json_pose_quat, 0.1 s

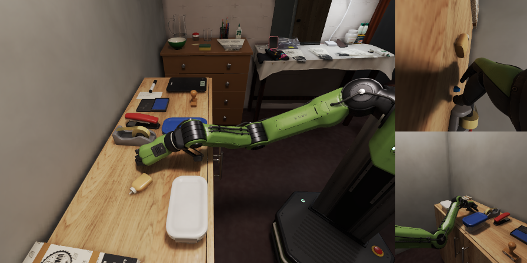R 612 -594 817, -1 -79 -61, 100 -2 0, 26, tips 15 18 125, 15 74 125, 6 44 74, -10 40 66. Camera 795 -100 1327, -51 -58 -64, -74 67 -3
{"arm": {"position": [0.612, -0.594, 0.817], "rotation": [0.309, 0.642, 0.628, -0.313], "gripper": 0.026, "thumb": [0.015, 0.018, 0.125], "index": [0.015, 0.074, 0.125], "middle": [0.006, 0.044, 0.074], "ring": [-0.010, 0.040, 0.066]}}

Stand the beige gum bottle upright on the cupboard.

{"arm": {"position": [0.614, -0.593, 0.842], "rotation": [0.298, 0.663, 0.619, -0.296], "gripper": 0.025, "thumb": [0.015, 0.019, 0.125]}}
